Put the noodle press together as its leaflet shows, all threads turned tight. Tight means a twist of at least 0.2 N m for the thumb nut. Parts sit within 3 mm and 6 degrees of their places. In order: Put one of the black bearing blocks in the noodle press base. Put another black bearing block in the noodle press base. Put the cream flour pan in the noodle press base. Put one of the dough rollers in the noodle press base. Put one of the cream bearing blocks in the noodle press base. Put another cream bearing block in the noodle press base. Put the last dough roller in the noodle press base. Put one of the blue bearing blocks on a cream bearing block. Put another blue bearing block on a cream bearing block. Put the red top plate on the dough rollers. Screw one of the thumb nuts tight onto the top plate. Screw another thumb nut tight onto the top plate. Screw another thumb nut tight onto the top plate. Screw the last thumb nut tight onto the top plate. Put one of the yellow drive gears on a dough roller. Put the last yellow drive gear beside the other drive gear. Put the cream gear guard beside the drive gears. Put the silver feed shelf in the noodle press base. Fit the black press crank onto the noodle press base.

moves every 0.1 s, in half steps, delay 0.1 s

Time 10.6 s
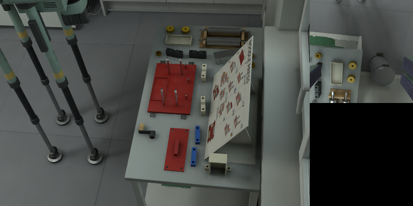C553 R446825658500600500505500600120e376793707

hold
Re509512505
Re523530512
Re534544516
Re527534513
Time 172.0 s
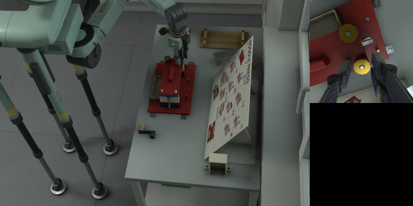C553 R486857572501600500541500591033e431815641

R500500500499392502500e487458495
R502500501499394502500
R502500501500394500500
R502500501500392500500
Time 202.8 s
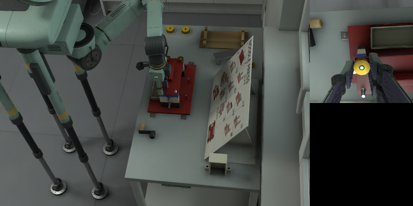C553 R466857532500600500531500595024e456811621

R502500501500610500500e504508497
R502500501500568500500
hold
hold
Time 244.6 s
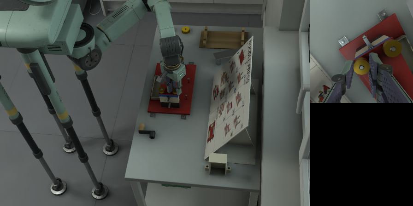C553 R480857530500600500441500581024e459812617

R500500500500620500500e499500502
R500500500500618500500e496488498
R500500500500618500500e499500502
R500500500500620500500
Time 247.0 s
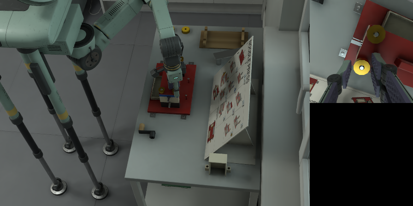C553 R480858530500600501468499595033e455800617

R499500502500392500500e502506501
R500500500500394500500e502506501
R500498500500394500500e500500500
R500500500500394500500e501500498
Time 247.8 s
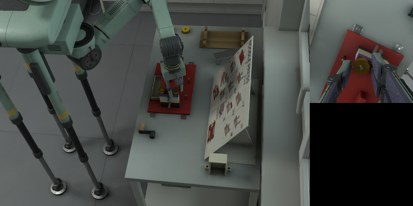C553 R480858530500600500412500452033e455800617

R500500500500400500482e502506501
R500500500500436500500
R500500500500478500500
hold
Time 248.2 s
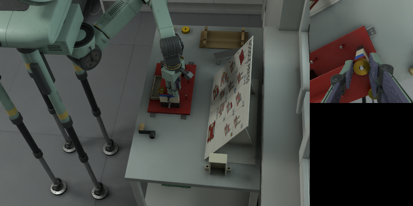C553 R480858530500600500444500417025e455800617

hold
hold
R498500499500508500500
R498500499500550500500
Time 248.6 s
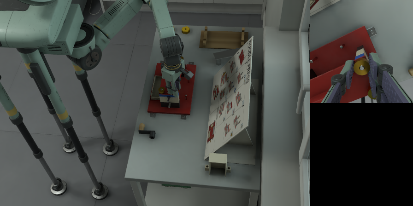C553 R480858530500600500442500418024e455800617

R498500499500594500500
R498500499500614500500
R500500500500620500500
R500500500500620500500
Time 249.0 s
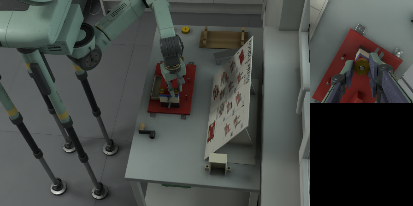C553 R480858530500600500404500472024e457806617

R500500500500620500500e505514498
R500500500500618500500e500500500
R499500502500618500500e496494503
R499500502500618500500
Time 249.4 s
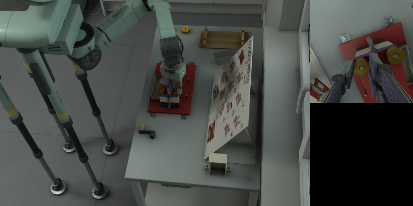C553 R480858530500600500418500557024e459811617

R499498502500620500500e498496499
R500498500500620500500e499498502
R500498500500618500500e500498500
R502498501500618500500e500498500
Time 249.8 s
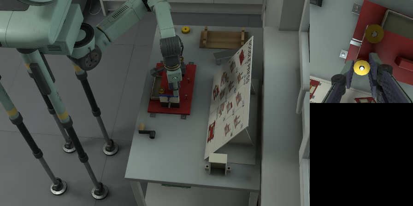C553 R480858530500600500505500600024e459811617

R502498501500618500500e497494501
R502500501501618498500e500500500
R503500499501614498500
R501500498500574500500
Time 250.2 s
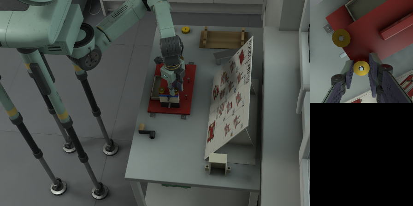C553 R480858530500600500572500570026e459811617

R500500500500530500500
hold
R502500501
R502500501500500500512
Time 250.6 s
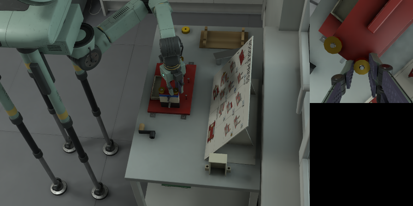C553 R480858530500600500586500552024e460814617

hold
hold
hold
R500496500
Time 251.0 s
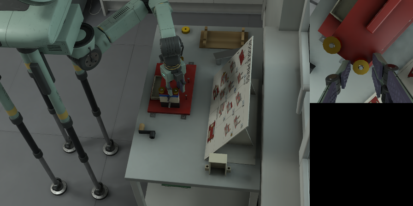C553 R480858530500600500586500552036e460814617

R500480504e494484503
R500462513500496500500
R503460540501484498500
R507468570500474496503
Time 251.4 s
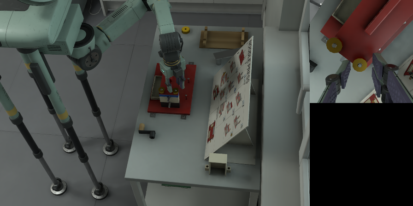C553 R480852532500600500584500554036e459811617

R510480590501470494500
R509488601501466494505e425494566
R509494605501464494500e407474566
R510498603501464494500e407476558
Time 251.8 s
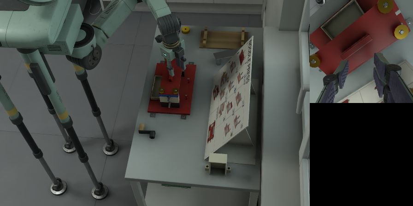C553 R482848555506600501566495575041e440808634

R510502603502464492500e413492551
R511506602500466491504
R512510604499466493500
R510514603499464493500
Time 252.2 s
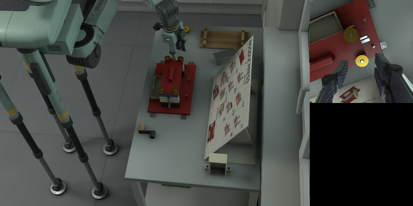C553 R485849578511599503544493589045e422809644

R510526599499464493500
R509536596499468493500
R509542596499468493500
R508544593498468492503
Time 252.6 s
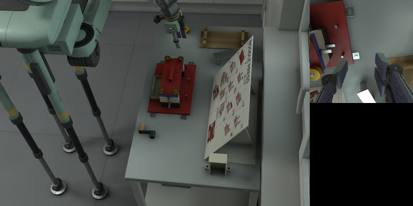C553 R486855597514599504523492597045e411814649

R510546594498468492500
R511546593498468492500
R508546593498468492500
R508546593496468491500
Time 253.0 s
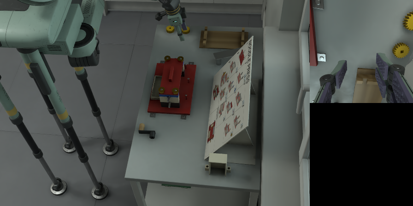C553 R489867620519598506495495600048e396825653

R509546592496468491500
R509546589496470491500
R508536573498476492500
R506524551498482495500
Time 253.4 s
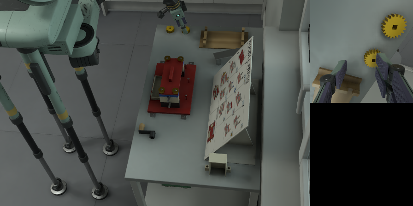C553 R490876639524597507473500596048e389832653

R503512524
R501504507
hold
hold
hold
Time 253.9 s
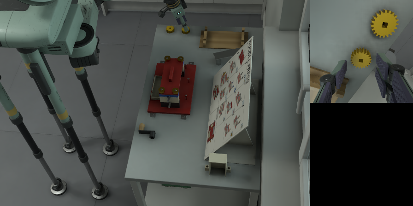C553 R491878642525597508470500595048e388833653

hold
R503514499500498500500
R503528499
R504532500
R505524503
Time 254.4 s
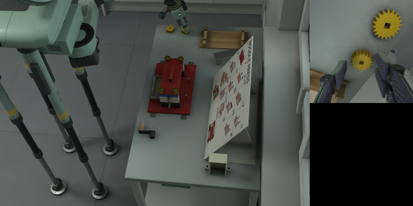C553 R491882642524597508469500595048e388835653

R504514502
hold
hold
R500500500500500500477
